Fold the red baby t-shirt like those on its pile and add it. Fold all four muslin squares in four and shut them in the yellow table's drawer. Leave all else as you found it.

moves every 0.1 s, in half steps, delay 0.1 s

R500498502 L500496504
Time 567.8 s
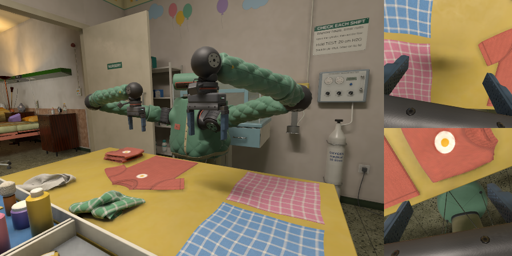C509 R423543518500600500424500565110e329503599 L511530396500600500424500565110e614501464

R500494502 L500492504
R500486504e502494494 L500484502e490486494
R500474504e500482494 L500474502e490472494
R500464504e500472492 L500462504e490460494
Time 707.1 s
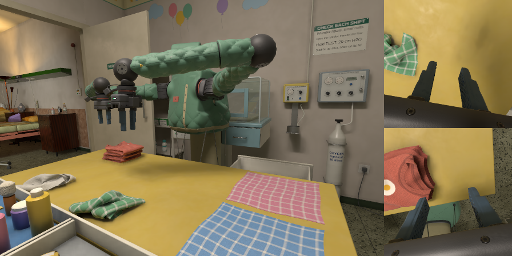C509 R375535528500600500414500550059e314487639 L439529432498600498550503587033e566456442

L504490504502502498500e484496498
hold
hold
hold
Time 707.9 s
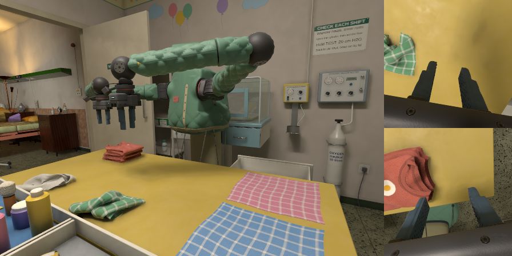C509 R374534526500600500411500546059e315487637 L438528432500600500551500586033e564455442

R469500448500466500500 L448510497
R471500448500466500500 L450508497
R473500446498464500500e507502456 L450508497e434500495
R473502446498464500495 L450508499
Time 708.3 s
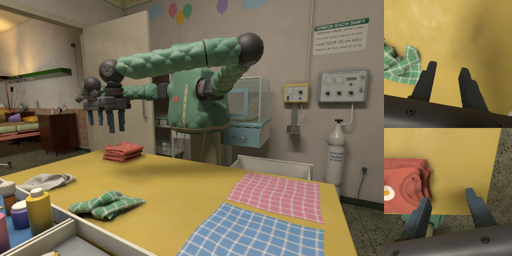C509 R367535515500600501403500525051e316488630 L428530430500600500551500586033e553456441

R471502448498466500500 L452510499
R473504446500466500497 L452510497
R473504444500466500500 L452510497
R473504444500466500500 L452510497
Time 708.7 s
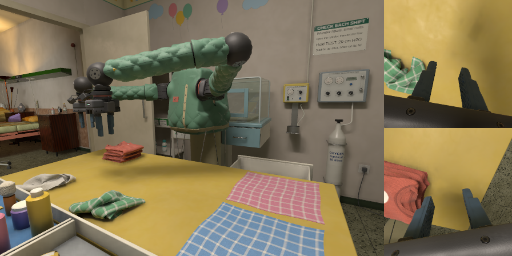C509 R361536504501600500400501500043e317488622 L418533429500600500551500586033e543455440

R473504448498466500500e513502450 L456512499
R473504448498466500497 L456510499e434512501
R475504446498466502500 L456510499e434508503
R475502446498466502500 L456508499e434512503
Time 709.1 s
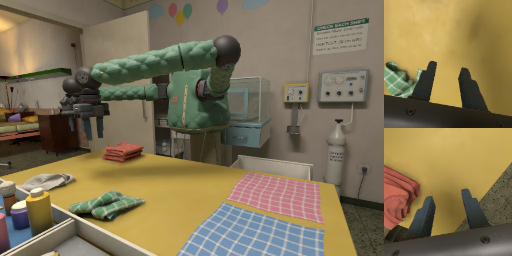C509 R355538492501600500403501475040e319488613 L408536428500600500551500586033e533457440

R475508446498466500500 L458514498
R475508444500466500497 L458512498
R477512444500466502500 L458512498
R479512444498464502500 L458512500
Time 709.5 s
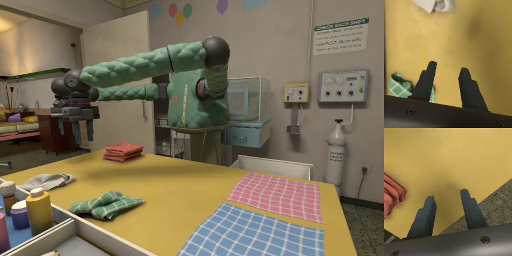C509 R350540480501600500412501452037e322489604 L398539427500600500551500586033e523458441

R479514446498466500500 L462512500
R481514446498466500500 L462512500
R481518444498466500500 L462512500
R483518444498466502497 L462512500e436520511
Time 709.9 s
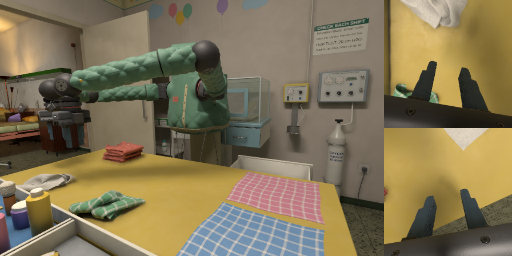C509 R345543468501600500427501431037e327490594 L390542427500600500551500586033e514461442

R485516450500470502500 L468510500
R488512458500476502500 L472508502
R492508470498482500500e527510454 L482506502
R496504482498488500500e522508464 L488502502
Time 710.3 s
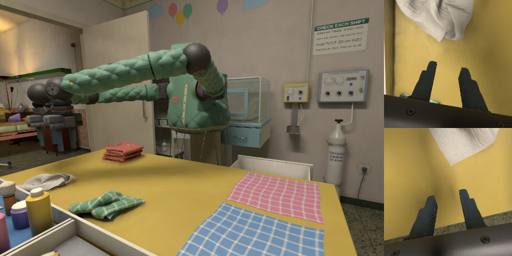C509 R342548457501600501444501417034e332492584 L383545426500600500551500586033e507462443

R498500494e516506474 L494498502
hold
hold
hold
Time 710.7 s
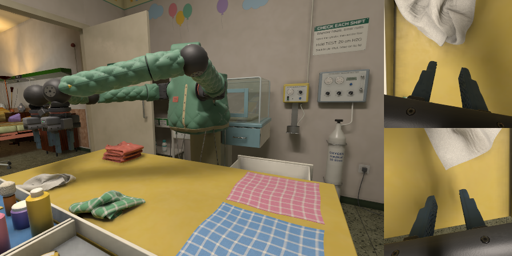C509 R341549454501600500449500414034e333492582 L381546426500600500551500586033e505463444

R500496502500498500500
hold
R502504500 L508494500500498500503
R504516494500496500500 L522490498
